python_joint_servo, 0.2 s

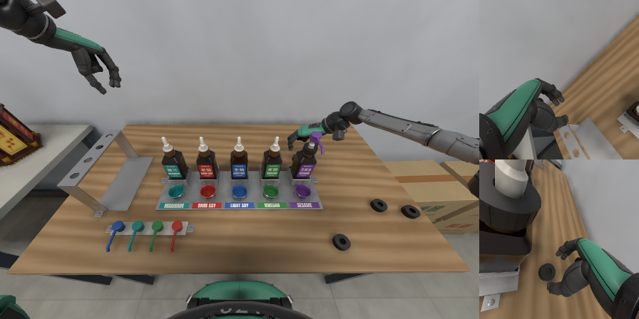R joints 85 47 -95 63 122 -51 -59, 607 -253 58, 0 1 -100, 50 87 0, 60, tips 15 10 124, 24 84 126, 6 84 125, -10 40 66, -22 39 60. L joints 119 66 -97 84 94 -68 7, 583 366 332, 0 0 -100, -98 21 0, 28, tips 15 -25 125, 23 -69 126, 6 -68 125, -10 -40 66, -22 -39 60. Torso joints 266. Base. Head 0 41. Camera 128 0 519, 68 0 -73, 0 -100 0
right.servo_j([1.479, 0.816, -1.662, 1.095, 2.129, -0.889, -1.031])
right.gripper.move(0.060)
right.move_thumb(0.015, 0.010, 0.124)
right.move_index(0.024, 0.084, 0.126)
right.move_middle(0.006, 0.084, 0.125)
right.move_ring(-0.010, 0.040, 0.066)
right.move_little(-0.022, 0.039, 0.060)
left.servo_j([2.078, 1.149, -1.698, 1.468, 1.635, -1.190, 0.119])
left.gripper.move(0.028)
left.move_thumb(0.015, -0.025, 0.125)
left.move_index(0.023, -0.069, 0.126)
left.move_middle(0.006, -0.068, 0.125)
left.move_ring(-0.010, -0.040, 0.066)
left.move_little(-0.022, -0.039, 0.060)
torso.move(0.266)
base.move(0.000, 0.000, 0.000)
head.move(-0.001, 0.722)

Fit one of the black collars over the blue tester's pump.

right.servo_j([1.454, 0.811, -1.655, 1.084, 2.132, -0.877, -1.049])
right.move_thumb(0.015, 0.009, 0.124)
right.move_middle(0.006, 0.084, 0.126)
right.move_little(-0.021, 0.040, 0.059)
left.move_index(0.023, -0.068, 0.126)
